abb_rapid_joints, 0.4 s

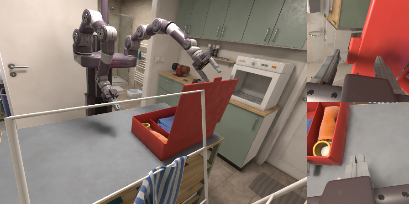R joints -14 44 60 95 1 -68 0, 426 -104 1029, 74 17 -65, 22 -98 0, 4. L joints 5 56 5 55 -1 11 -88, 787 252 1320, 81 7 -59, -58 -6 -81, 70. Torso joints 976. Base. Camera 1220 -514 1462, -69 61 -38, 61 78 13
T_ROB_R: MoveAbsJ [-13.5,43.7,59.7,94.9,0.8,-67.7,0.3], vmax, fine, tool0;
T_ROB_R: g_MoveTo 4.0;
T_ROB_L: MoveAbsJ [4.9,55.5,5.0,54.5,-1.1,10.6,-88.4], vmax, fine, tool0;
T_ROB_L: g_MoveTo 69.8;
Set_torso [975.5];
Set_base [0.0,0.0,0.0];

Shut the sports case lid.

T_ROB_R: g_MoveTo 7.0;
T_ROB_L: MoveAbsJ [4.7,62.7,2.3,46.9,-1.4,13.7,-88.0], vmax, fine, tool0;
Set_base [0.0,0.1,0.0];
